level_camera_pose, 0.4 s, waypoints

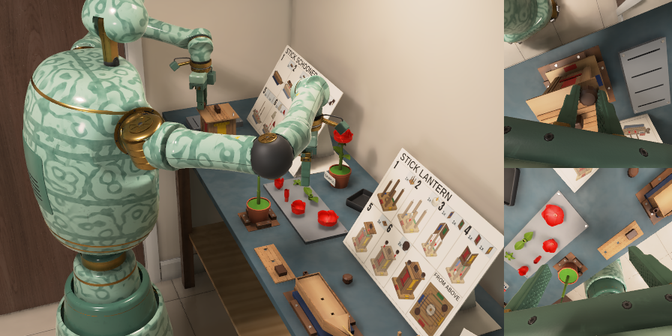R 140 909 1517, 0 100 0, -11 0 -99, 110. L -159 991 2064, 0 100 0, 22 0 98, 23. Base. Camera 1143, 0 51 86, 100 0 0
R535727629500600500489500401110 L460748766500600500522500598023 B500500500

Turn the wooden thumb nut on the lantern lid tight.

L460748766499600500590500544000
